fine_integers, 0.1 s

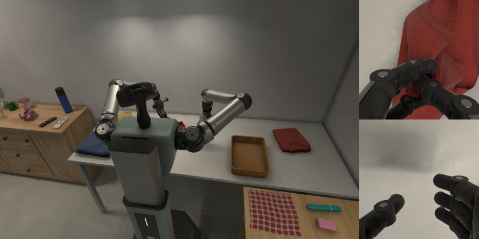R 502 -263 132, -1 7 -100, -9 99 7, 35, tips 0 -27 145, 23 25 146, 0 26 146, -23 26 147. L 670 101 127, 8 -19 -98, -79 -61 5, 0, tips 0 1 143, 23 11 141, 0 -13 150, -23 7 141. Base. Camera -712 -354 1108, 79 18 -58, 18 -98 -7
50161,-26292,13225,1380,-31298,-1079,3474,0,-2675,14454,2303,2522,14627,0,2569,14628,-2303,2601,14679,67026,10149,12748,26978,-13071,2290,0,0,140,14273,2303,1062,14103,0,-1332,14962,-2303,697,14125,0,0,0

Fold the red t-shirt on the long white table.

51937,-23257,12310,959,-31390,-1004,3480,0,-2718,14464,2303,2511,14633,0,2602,14634,-2303,2556,14656,67035,10137,12743,26975,-13076,2288,0,0,-1588,13171,2303,1094,14082,0,935,14013,-2303,775,14144,0,-9,5
